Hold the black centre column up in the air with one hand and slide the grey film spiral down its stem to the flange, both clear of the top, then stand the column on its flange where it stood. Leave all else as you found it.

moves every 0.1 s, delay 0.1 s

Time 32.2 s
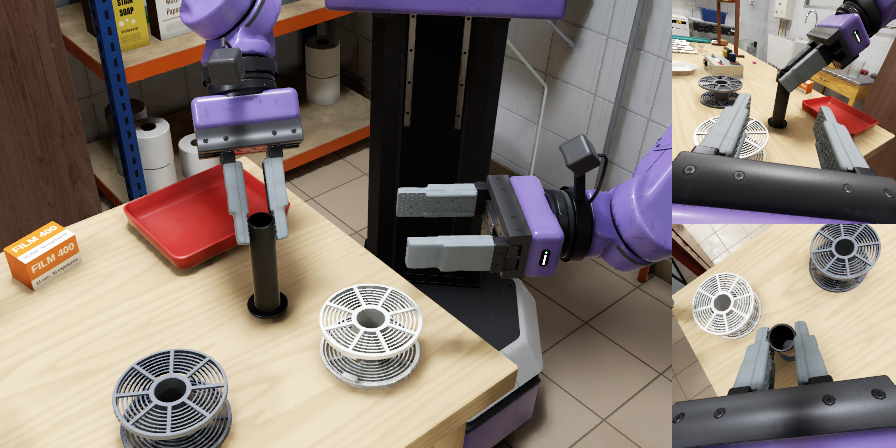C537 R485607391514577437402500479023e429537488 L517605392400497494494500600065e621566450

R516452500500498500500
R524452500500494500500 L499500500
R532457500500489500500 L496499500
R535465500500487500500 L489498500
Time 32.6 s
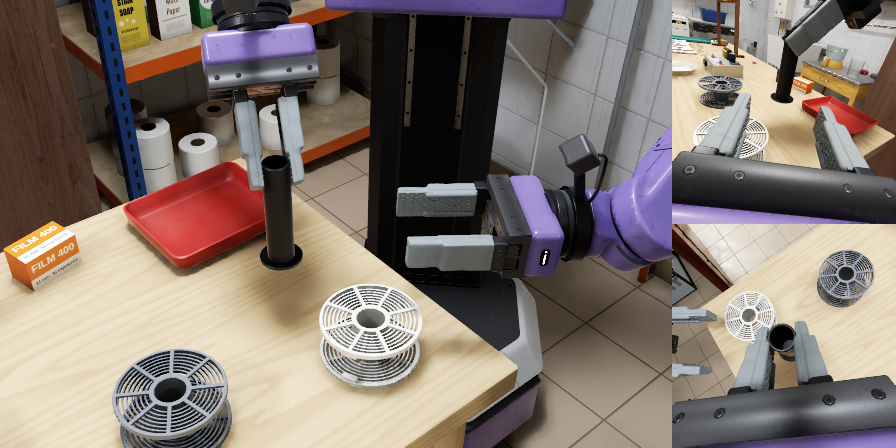C537 R490591391516577438403500476023e431531489 L517605392400497494494500600065e621566450

R535474500500486500500 L480496499
R527483500500489500500 L473496499
R517490500500492500500 L469495498
R508495500 L472496499
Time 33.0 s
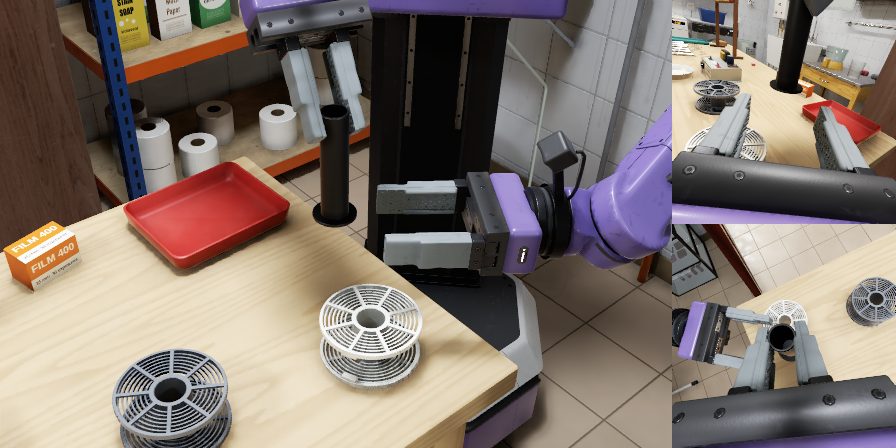C537 R503580391525577441408500460023e435528487 L510603392400497494494500600065e617566449

L479496499
L488497500
hold
hold
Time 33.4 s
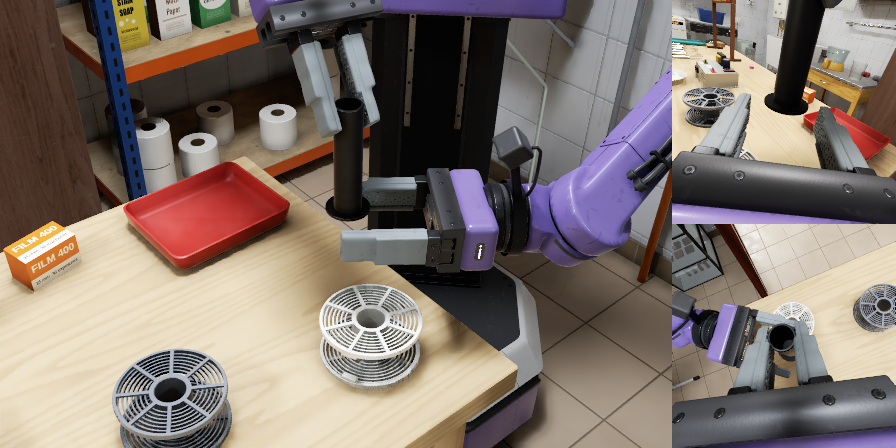C537 R505579391527577442410500457023e436528486 L502602392400497494494500600065e611567448

hold
L500500499
L500499499500500500460
L500499499500500500460
L500499500500500500460
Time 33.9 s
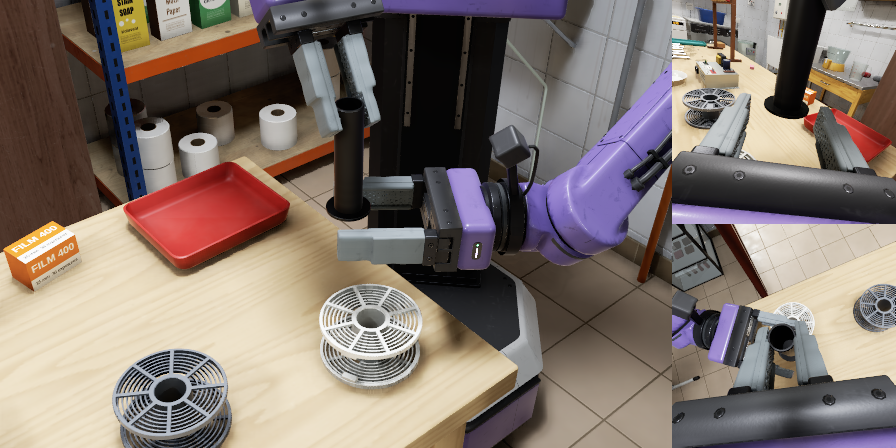C537 R505579391527577442410500457023e436528486 L501602391400497494494500600053e610567448

L500500500500500500490
L500500500500500500490
L500500500500500500490
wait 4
R500500500500500500521
hold
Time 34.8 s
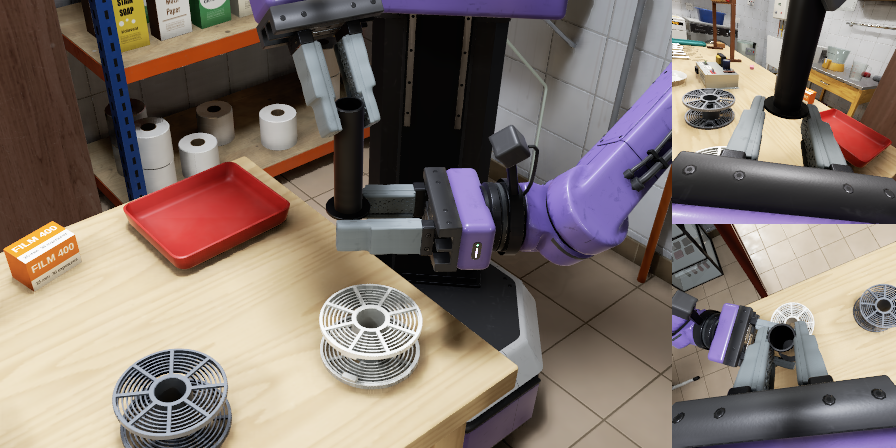C537 R505579390527577442409500457023e436528486 L501602391400497494494500600038e610567448

hold
hold
R499497503500500500540
R497494507500500500540
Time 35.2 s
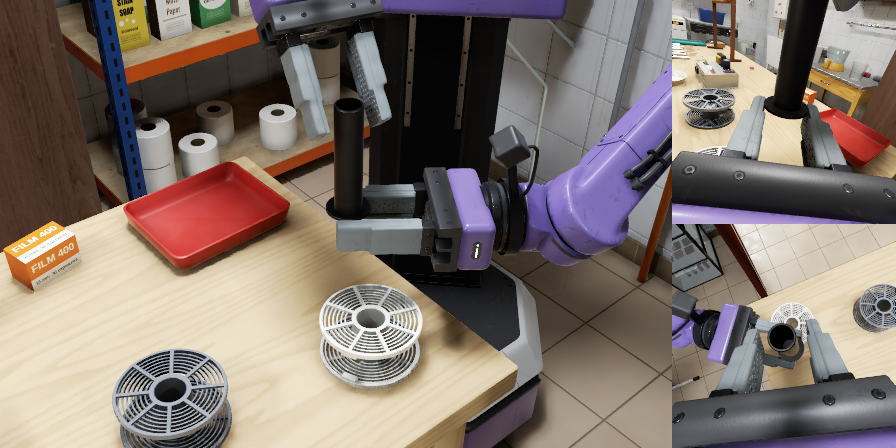C537 R505579390527577442409500457044e436528486 L501602391400497494494500600038e610567448

R493488513500500500519
R488482521
R481483522500501500500
R475492518500503500500
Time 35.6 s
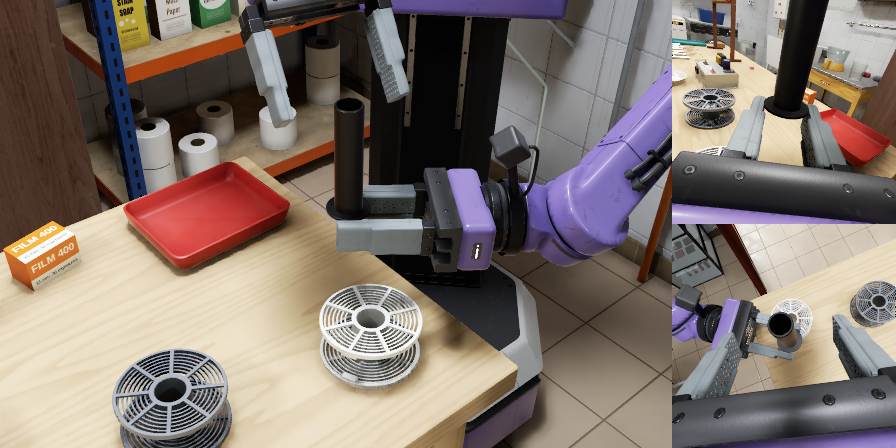C537 R502575395527577442409500458093e432527490 L501602391400497494494500600038e610567448

R468508507500505500500
R463523496500506500500
R462534485501507500500
R463539478501508500500
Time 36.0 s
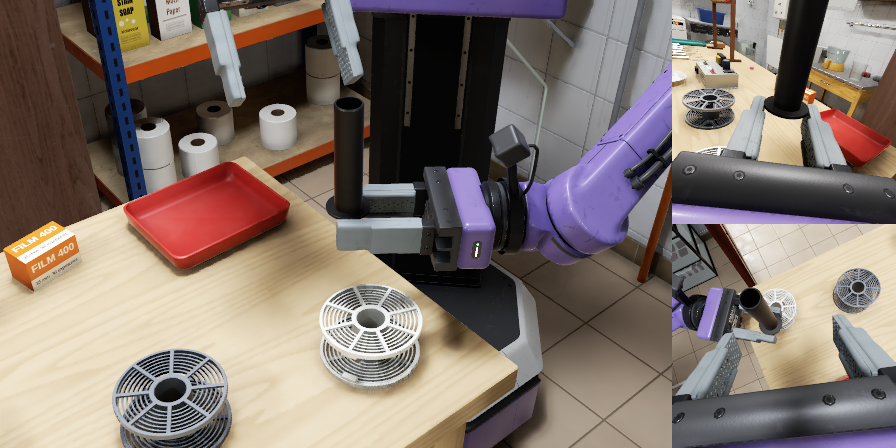C537 R492576398524576440407500462093e426529497 L501602391400497494494500600038e610567448

R467539472500509500500
R472538466500509500500
R476538462500509500500
R479538458500509500500
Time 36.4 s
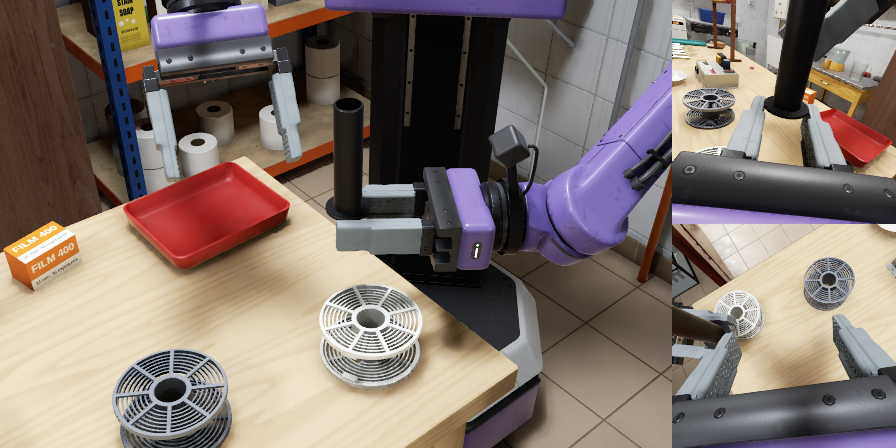C537 R479590389518577439404501472093e425535493 L501602391400498494494500600038e610567448

R480538457499509501500
R481538458499509501500
R483535462499508500500
R487531468499506500500
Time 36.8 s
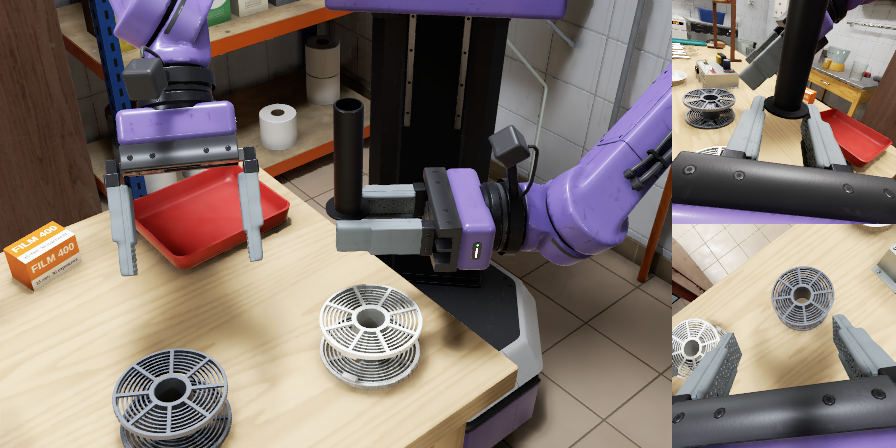C537 R471605373511577437401500483093e432542482 L501602391400498494494500600038e610567448

R491524476
R495516485499502500500
R498509493
hold
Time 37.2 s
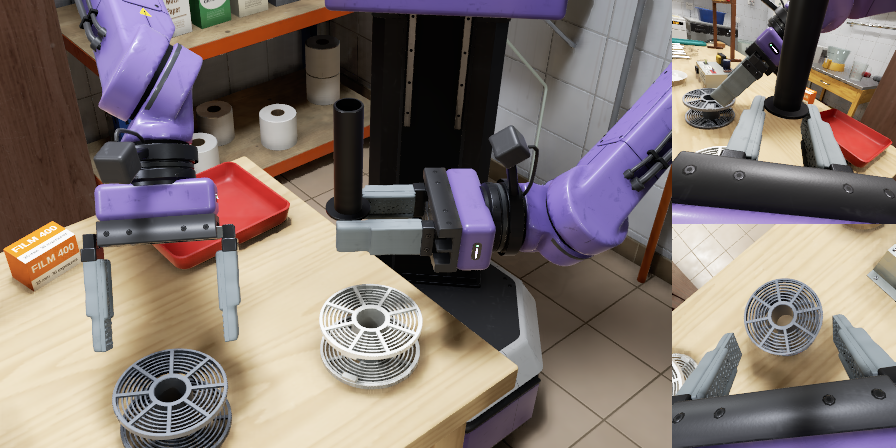C537 R467615364507577437401500489093e437549475 L501602391400498494494500600038e610567448

hold
hold
hold
R501506498
R501512497
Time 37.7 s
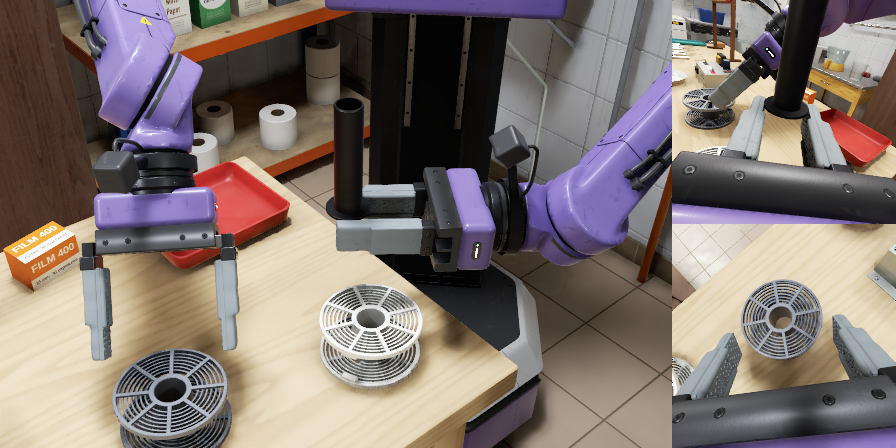C537 R467616363507577436401500489093e438550475 L501602391400497494494500600038e610567448

R502517494
R502516491
R502511487
R503506485
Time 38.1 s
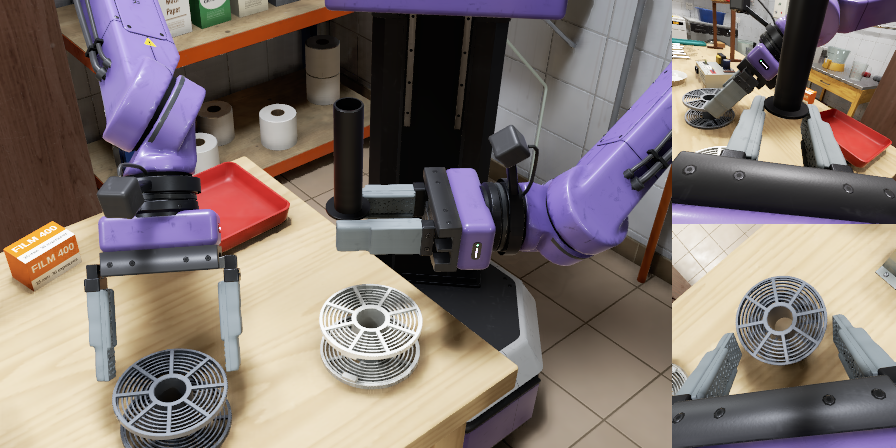C537 R467621361507577436401500489093e440553473 L501602391400498494494500600038e610567448

R502503486
R502501489
hold
hold
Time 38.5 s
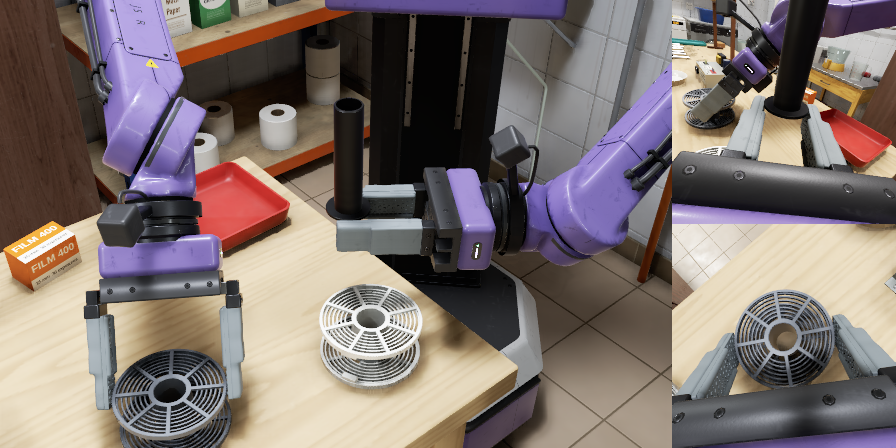C537 R468623356507577436401500489093e445557469 L501602391400497494494500600038e610567448

R500500500
hold
hold
R500500500500500500460
R500500500500500500460
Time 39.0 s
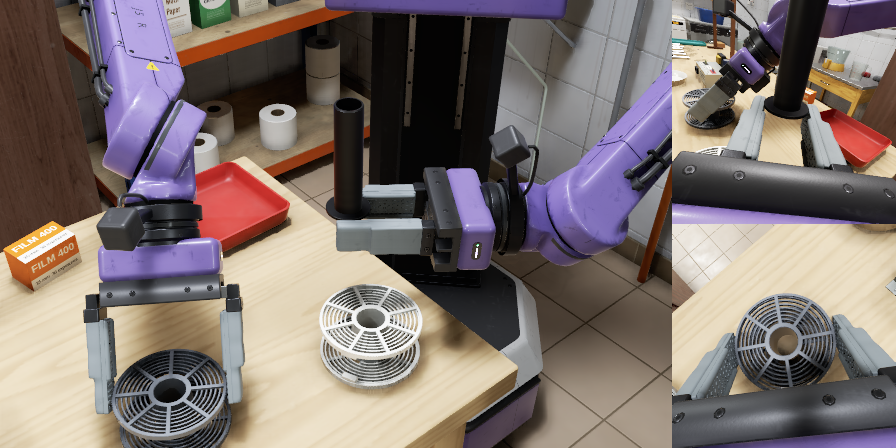C537 R468623355507577436401500489093e445558469 L501602391400497494494500600038e610567448

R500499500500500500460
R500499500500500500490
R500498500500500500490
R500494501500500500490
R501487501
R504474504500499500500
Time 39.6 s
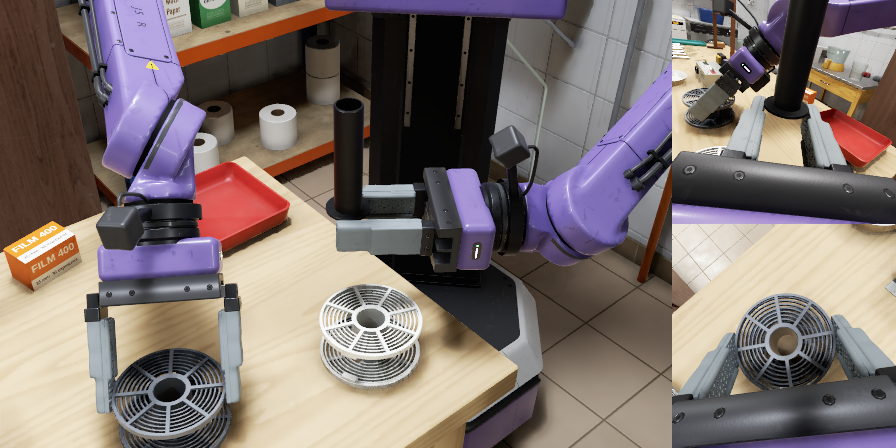C537 R468622355507577436401500489091e445557469 L501602391400497494494500600038e610567448

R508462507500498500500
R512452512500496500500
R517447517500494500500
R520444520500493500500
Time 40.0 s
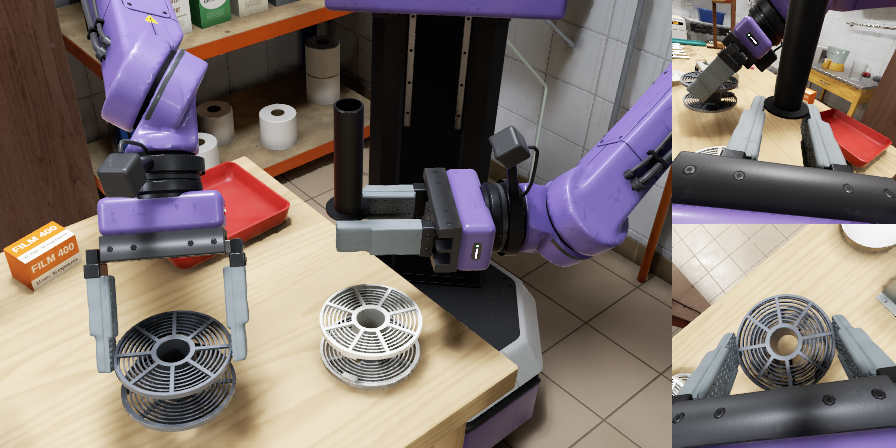C537 R471610357508576436401500487092e443550471 L501602391400497494494500600038e610567448

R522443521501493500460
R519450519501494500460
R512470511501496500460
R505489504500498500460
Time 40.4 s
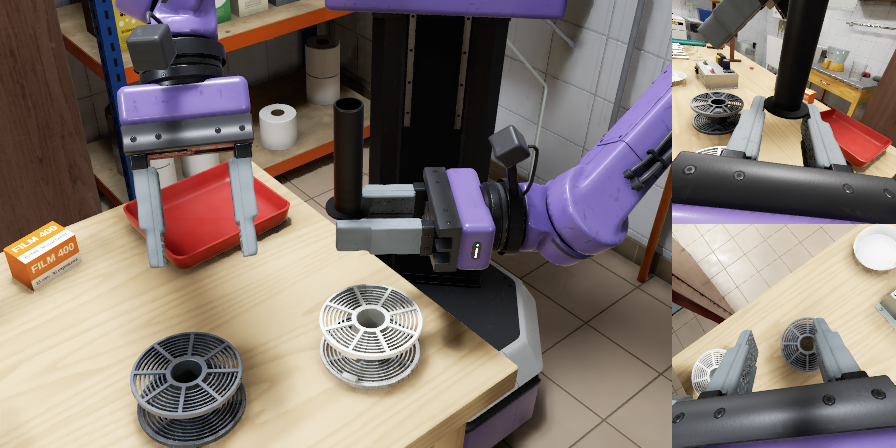C537 R478589365514576437402500479043e439539477 L501602391400497494494500600038e610567448

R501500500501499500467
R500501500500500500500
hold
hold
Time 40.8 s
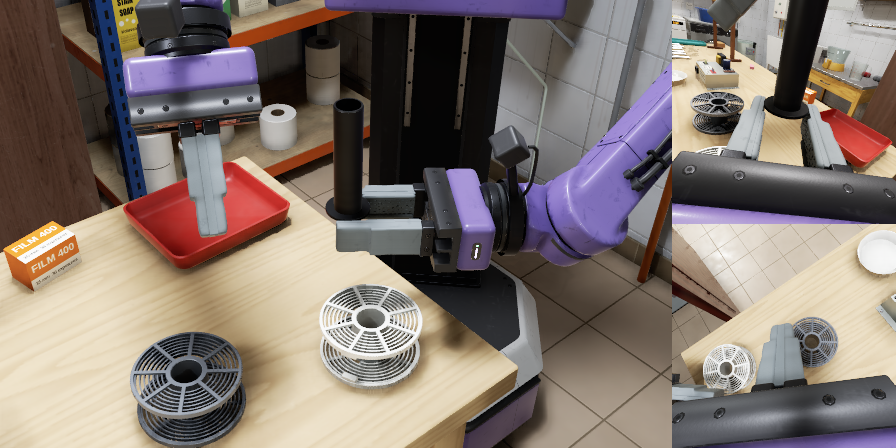C537 R479587366515577438403500477000e439538478 L501602391400498494494500600038e610567448

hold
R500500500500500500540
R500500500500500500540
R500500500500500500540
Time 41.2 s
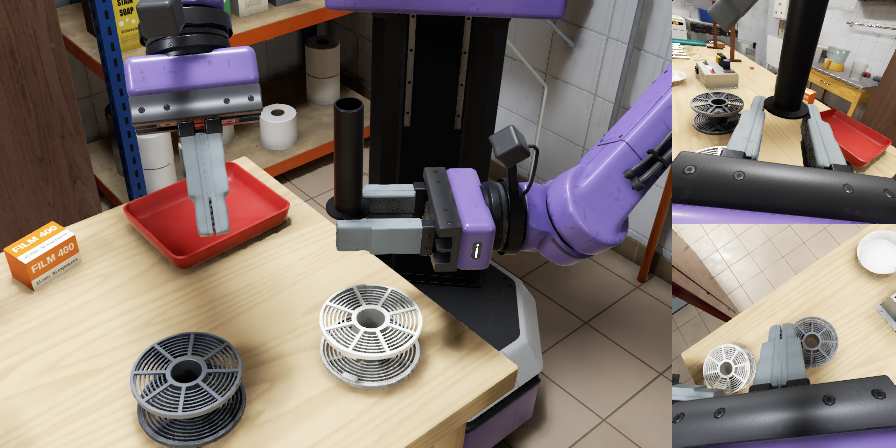C537 R479587366514577437403500477015e439538478 L501602391400497494494500600038e610567448

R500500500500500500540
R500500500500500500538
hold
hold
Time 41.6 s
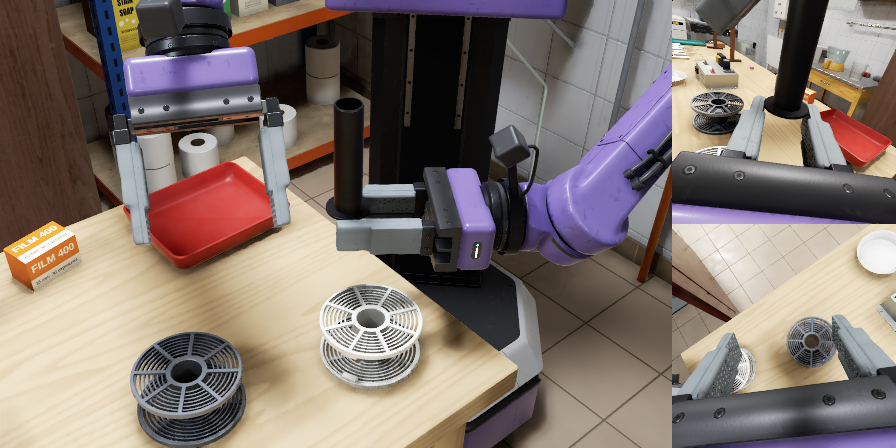C537 R479587366514577437403500477092e439538478 L501602391400497494494500600038e610567448

R499503501
R496508502500501500500
R492519503500503500500
R487531505500505500500
R483540506500507500500
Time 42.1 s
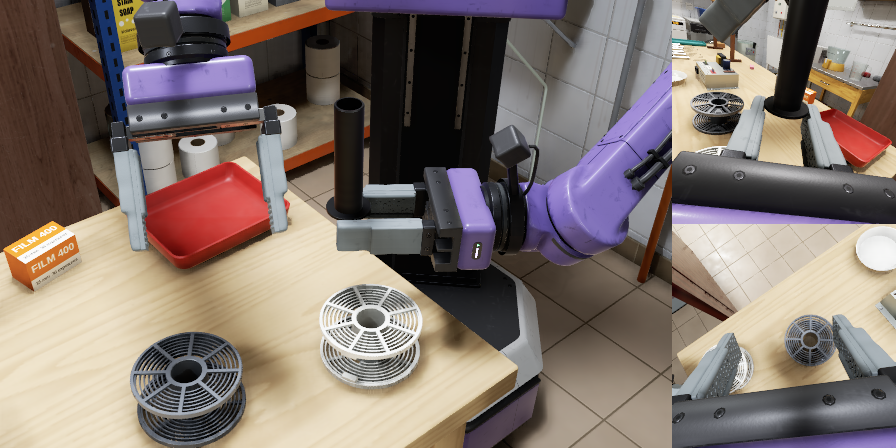C537 R478590366514577437402500479093e438539478 L501602391400497494494500600038e610567448

R481545506500507500500
R485544506500506500500
R489542505500504500500
R494533503
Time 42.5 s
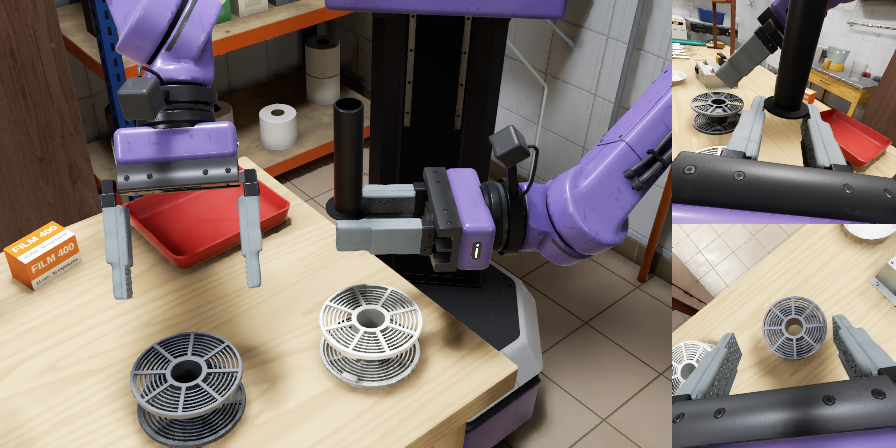C537 R471606368508577436401500487093e435543479 L501602391400498494494500600038e610567448

R497523501500501500500
R499512500
hold
hold
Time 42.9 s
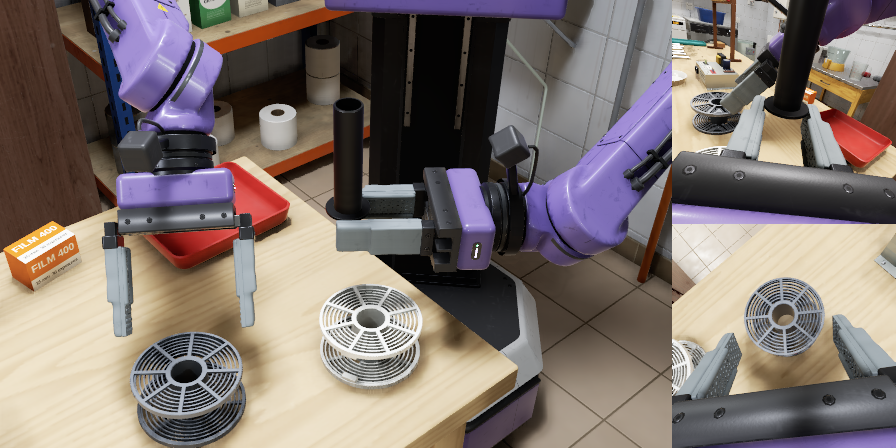C537 R470615369507577436401500489093e435547478 L501602391400498494494500600038e610567448

hold
R500506498
R500512495
R501517491
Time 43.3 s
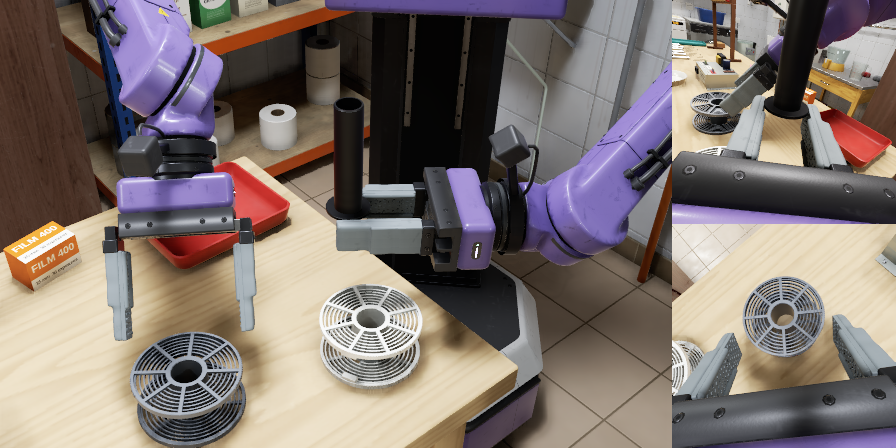C537 R470617369507576436401500489093e435547477 L501602391400497494494500600038e610567448

R501516488
R502511485
R502506484
R502502486
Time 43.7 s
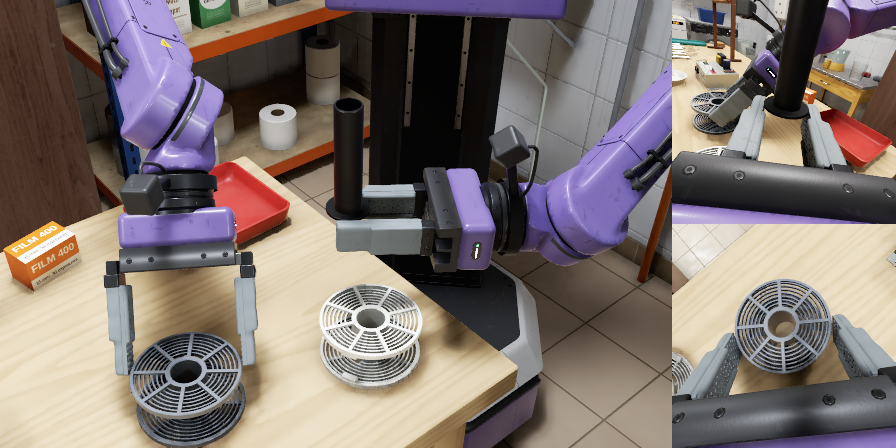C537 R470622364507577436401500489093e438552474 L501602391400498494494500600038e610567448

R501501490
R500500494
hold
hold
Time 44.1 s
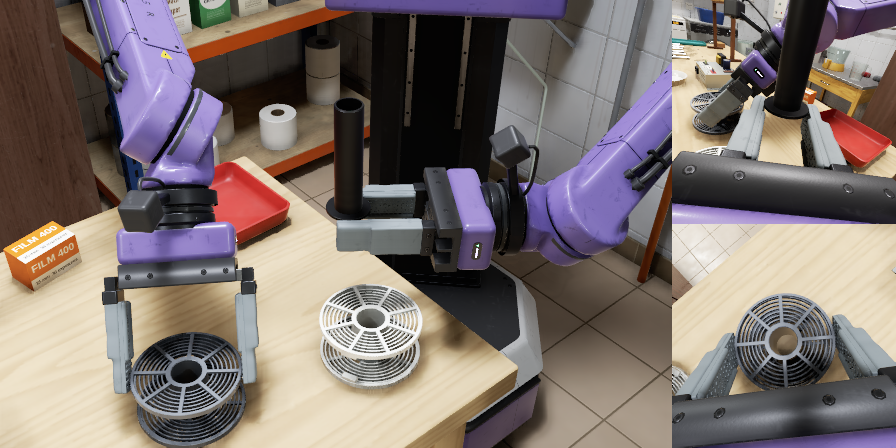C537 R471623360507577436401500489093e442554471 L501602391400497494494500600038e610567448

hold
R501500500500500500460
R500499500500500500460
R500499500500500500490
R500499500500500500490
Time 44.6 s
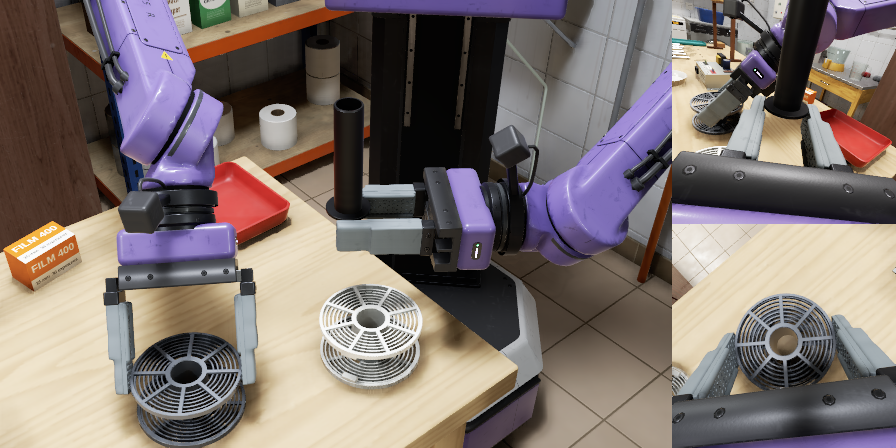C537 R471623360507577436401500489091e442555471 L501602391400497494494500600038e610567448

R501497500500500500490
R501492501
R502481502
R504469504500499500500
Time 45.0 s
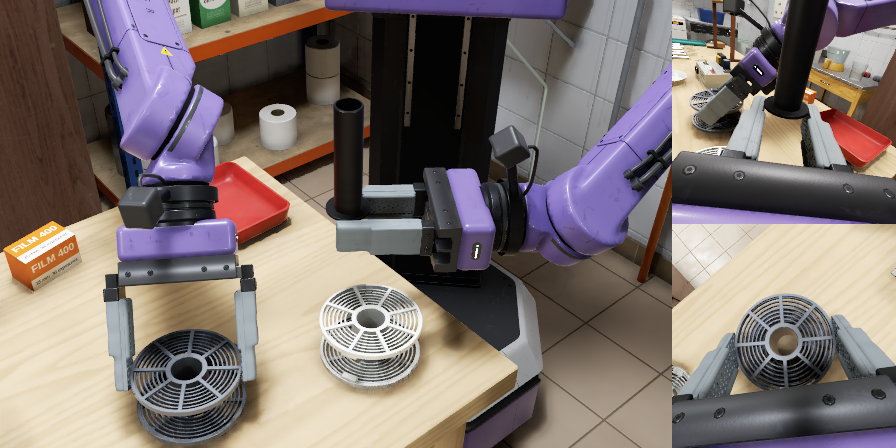C537 R471621360507577436401500489091e442554471 L501602391400497494494500600038e610567448

R508457508500497500500
R513448512500495500500
R516444514500494500500
R519442516500493500500
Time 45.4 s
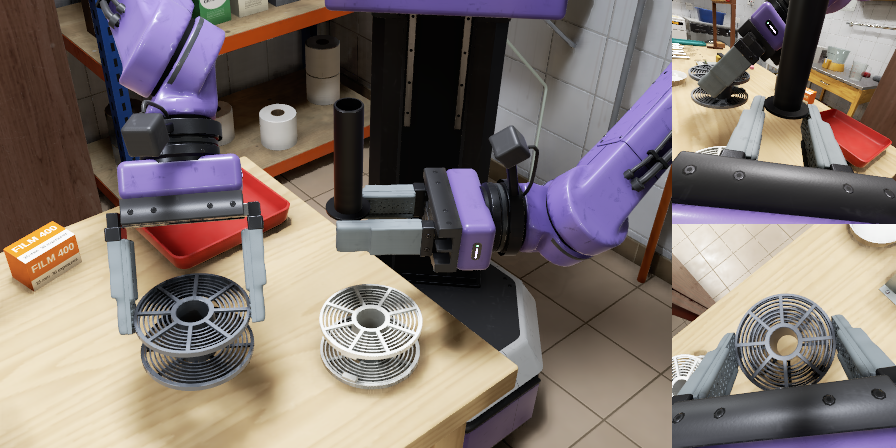C537 R474605363510576436401500485091e439547474 L501602391400497494494500600038e610567448

R519442517501493500500
R520441517501492500500
R520441517501492500500
R520441518500492500500
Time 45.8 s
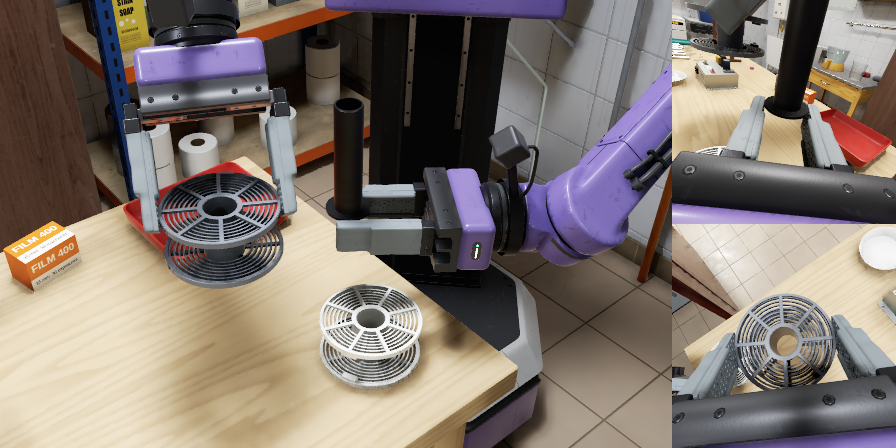C537 R481583369515577438403500476091e437537479 L501602391400497494494500600039e610567448

R522445519500492500500
R526453523500491500500
R532467527500490500500
R536481530500491499500
